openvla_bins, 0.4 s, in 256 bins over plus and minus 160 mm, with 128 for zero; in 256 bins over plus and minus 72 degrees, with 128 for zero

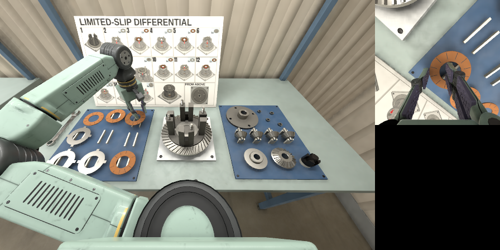R -224 -61 584, 0 64 77, -71 54 -45, 35. Base. Head 0 50. Camera 460, 0 -64 -77

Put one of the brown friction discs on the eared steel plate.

139 118 110 128 128 128 63 128 128 128 128 128
